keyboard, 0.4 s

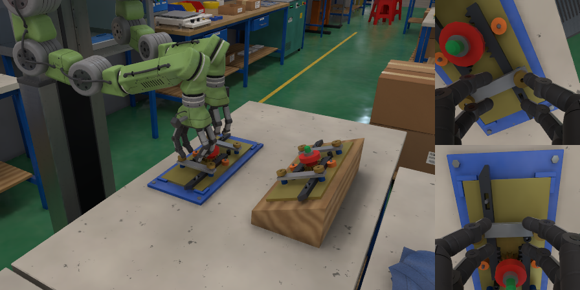R -64 515 962, -1 100 0, -86 -1 52, 36, tips 18 -26 147, 18 26 147, -18 26 146, -18 -26 147. L -6 513 1121, 0 100 0, -52 0 86, 36, tips 19 26 146, 18 -26 146, -18 -26 146, -18 26 146. Base. Camera 598, 0 45 89, 100 0 0

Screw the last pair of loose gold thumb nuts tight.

R> d12 r1 s6 i1 q47 x1 L> a13 w11 q46
